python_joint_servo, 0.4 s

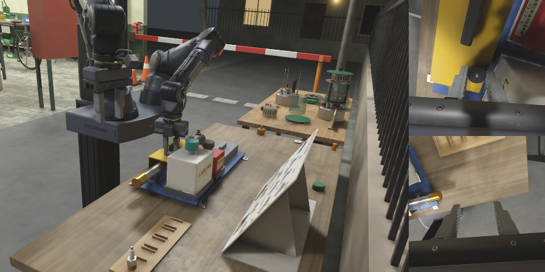R joints 38 11 -3 82 -15 73 -28, 351 -540 336, 0 0 -100, -17 -99 0, 48. L joints -30 76 36 83 -59 62 -167, 339 -201 111, 0 1 -100, 98 20 1, 26. Torso joints 581. Base. Camera 877 -1170 592, -37 86 -35, 91 41 7
right.servo_j([0.659, 0.198, -0.055, 1.435, -0.260, 1.281, -0.493])
right.gripper.move(0.048)
left.servo_j([-0.530, 1.328, 0.626, 1.446, -1.031, 1.076, -2.915])
left.gripper.move(0.026)
torso.move(0.581)
base.move(0.000, 0.000, 0.000)

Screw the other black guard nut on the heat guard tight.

left.servo_j([-0.524, 1.328, 0.631, 1.450, -1.030, 1.071, -2.925])
left.gripper.move(0.041)
